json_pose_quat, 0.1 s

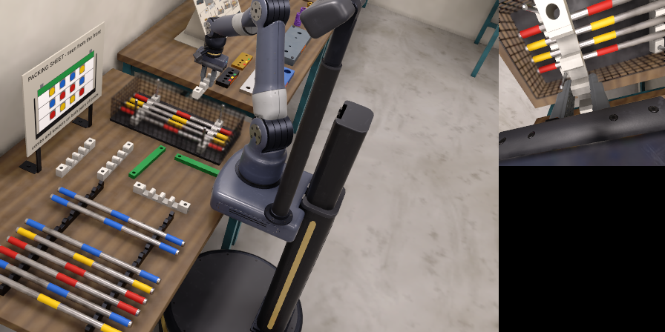R 390 -276 1028, 0 0 -100, 100 1 0, 24. Base. Camera -166 1386 2137, 14 -76 -64, -91 -35 21
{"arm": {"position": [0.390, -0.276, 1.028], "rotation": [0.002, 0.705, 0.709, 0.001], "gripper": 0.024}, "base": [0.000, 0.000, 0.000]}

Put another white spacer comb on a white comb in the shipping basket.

{"arm": {"position": [0.383, -0.273, 1.027], "gripper": 0.000}}
